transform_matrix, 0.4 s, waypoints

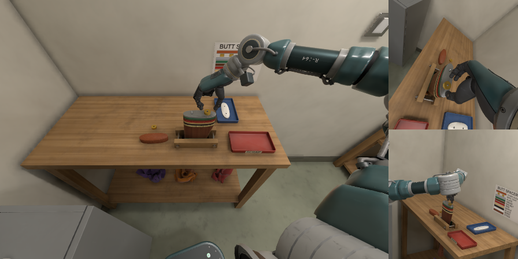R 521 -199 1021, 3 -1 -100, 46 89 1, 36, tips 15 21 124, 24 72 125, 6 72 125, -10 40 66, -22 39 60. Base. Head -18 48. Camera 136 -20 1366, 63 -20 -75, -30 -95 0
matrix: -0.888 0.459 0.028 0.521 0.459 0.889 -0.006 -0.199 -0.028 0.008 -1.000 1.021; gripper: 0.036; thumb: 0.015 0.021 0.124; index: 0.024 0.072 0.125; middle: 0.006 0.072 0.125; ring: -0.010 0.040 0.066; little: -0.022 0.039 0.060
base: 0.000 0.000 0.000
head: -0.307 0.838

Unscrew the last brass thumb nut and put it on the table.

matrix: -0.785 0.619 0.031 0.521 0.619 0.785 -0.003 -0.199 -0.026 0.017 -1.000 1.000; index: 0.024 0.073 0.125; middle: 0.006 0.073 0.125; little: -0.021 0.039 0.059
base: 0.000 0.000 0.001
head: -0.306 0.837
